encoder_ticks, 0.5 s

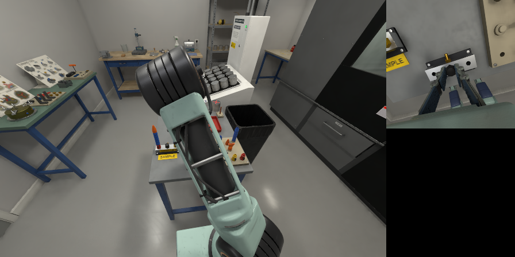R joints -40 36 -43 120 39 39 155, 442 28 36, 0 0 -100, -8 -100 0, 25. Torso joints 399. Base. Camera 3 124 663, 74 -10 -67, -14 -99 0
1598,2454,1562,3415,2489,2489,3816,25,399,0,0,2048

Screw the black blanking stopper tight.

1590,2461,1553,3413,2494,2497,3850,40,399,0,0,2048
